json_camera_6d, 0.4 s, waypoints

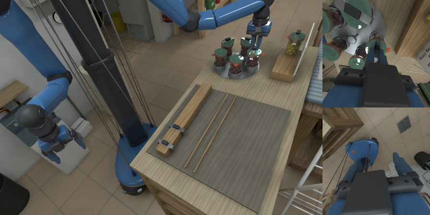R -353 174 734, 19 66 73, -84 49 -23, 94. L 475 -308 956, 18 66 73, 81 31 -49, 15. Base. Camera 719, -19 -66 -73
{"right": {"position": [-0.353, 0.174, 0.734], "rotation": [0.508, 0.568, -0.647, -0.841, 0.489, -0.231], "gripper": 0.094}, "left": {"position": [0.475, -0.308, 0.956], "rotation": [0.550, -0.683, 0.480, 0.814, 0.312, -0.489], "gripper": 0.015}, "base": [0.000, 0.000, 0.000]}

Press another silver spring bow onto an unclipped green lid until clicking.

{"right": {"position": [-0.354, 0.175, 0.735], "rotation": [0.508, 0.568, -0.648, -0.841, 0.490, -0.230], "gripper": 0.094}, "left": {"position": [0.475, -0.306, 0.956], "rotation": [0.551, -0.681, 0.482, 0.814, 0.312, -0.489], "gripper": 0.000}, "base": [0.000, 0.000, 0.000]}
